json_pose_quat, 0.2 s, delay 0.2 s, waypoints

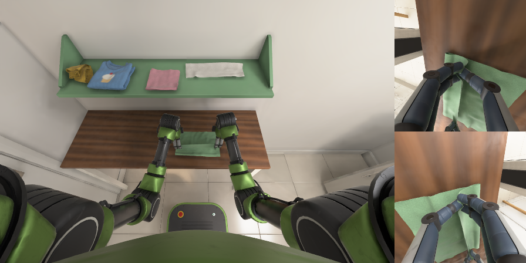R 490 -117 836, -32 7 -94, -94 5 32, 0, tips 0 -4 146, 12 3 146, -12 6 148. L 480 110 834, -32 -7 -94, 94 4 -33, 0, tips 0 6 146, 12 -3 147, -12 -3 146. Base. Camera 103 0 1616, 52 0 -85, 0 -100 0
{"right": {"position": [0.490, -0.117, 0.836], "rotation": [0.094, 0.676, -0.718, -0.137], "gripper": 0.000, "thumb": [0.000, -0.004, 0.146], "index": [0.012, 0.003, 0.146], "middle": [-0.012, 0.006, 0.148]}, "left": {"position": [0.480, 0.110, 0.834], "rotation": [0.095, -0.679, -0.714, 0.139], "gripper": 0.000, "thumb": [0.000, 0.006, 0.146], "index": [0.012, -0.003, 0.147], "middle": [-0.012, -0.003, 0.146]}, "base": [0.000, 0.000, 0.000]}

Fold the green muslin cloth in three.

{"right": {"position": [0.469, -0.117, 0.854], "rotation": [0.033, 0.686, -0.723, -0.080], "thumb": [0.000, 0.021, 0.130], "index": [0.012, -0.012, 0.139], "middle": [-0.012, -0.015, 0.137]}, "left": {"position": [0.460, 0.110, 0.852], "rotation": [0.034, -0.689, -0.720, 0.081], "thumb": [0.000, -0.020, 0.131], "index": [0.012, 0.017, 0.136], "middle": [-0.012, 0.015, 0.136]}, "base": [0.000, -0.001, 0.000]}
